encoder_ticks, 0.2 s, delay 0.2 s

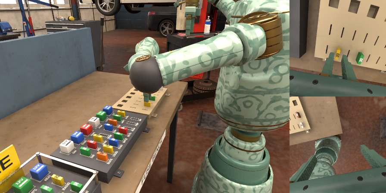R joints 142 61 -101 132 -98 119 -150, 331 -242 300, 0 0 -100, 0 -100 0, 110. L joints 81 39 -83 115 113 -113 112, 430 144 66, 0 0 -100, 0 -100 0, 20. Torso joints 289. Base. Camera 172 838 427, 33 -84 -43, -93 -36 -1
3658,2744,898,3548,936,3397,345,110,2975,2489,1106,3356,3330,767,3321,20,289,0,0,2048

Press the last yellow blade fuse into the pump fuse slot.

3658,2745,898,3548,936,3398,345,110,2949,2486,1104,3345,3295,782,3305,20,289,0,0,2048
